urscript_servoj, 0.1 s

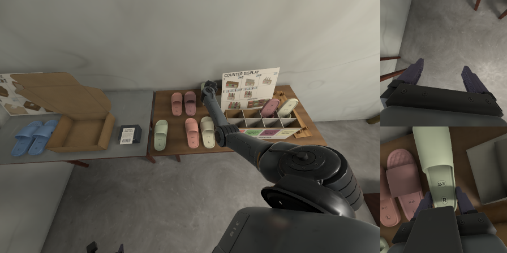R joints 35 15 33 53 32 -67 -19, 555 -638 830, 22 -26 -94, -76 -65 0, 59. L joints -29 7 0 133 31 -83 121, 326 328 867, 35 14 -93, -48 -82 -30, 94. Torso joints 469. Base. Head -49 60. Camera 204 -50 1585, 33 -37 -87, -75 -66 0
servoj([0.6048, 0.2645, 0.5799, 0.9329, 0.5561, -1.1741, -0.3316]) # right
rq_move(95) # right
servoj([-0.5050, 0.1223, -0.0043, 2.3234, 0.5361, -1.4523, 2.1104]) # left
rq_move(0) # left
set_torso([0.469])
set_base([0.000, 0.000, 0.0000])
set_head([-0.8476, 1.0506])

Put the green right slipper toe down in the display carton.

servoj([0.6019, 0.2676, 0.5649, 0.9520, 0.5707, -1.1949, -0.3356]) # right
rq_move(103) # right
set_base([0.000, 0.000, -0.0001])
